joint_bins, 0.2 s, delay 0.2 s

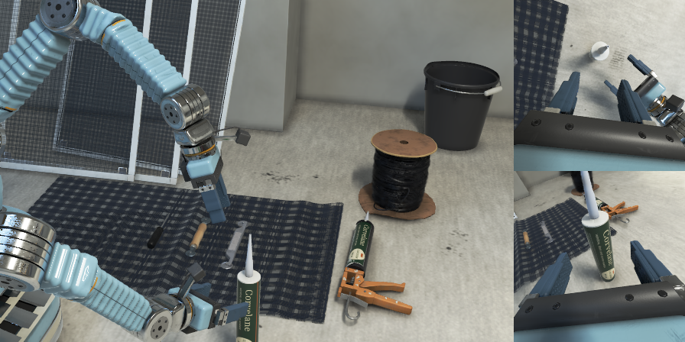R joints 6 72 18 92 112 30 0, 628 105 201, 45 83 -34, 88 -47 0, 89. L joints 4 30 15 98 -42 43 -141, 602 182 367, 32 -3 -95, 9 -99 6, 57. Torso joints 11. Camera 892 -1089 1119, -15 88 -45, 98 18 3

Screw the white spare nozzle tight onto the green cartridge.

128 128 128 128 128 128 128 242 115 119 115 144 99 117 168 164 128
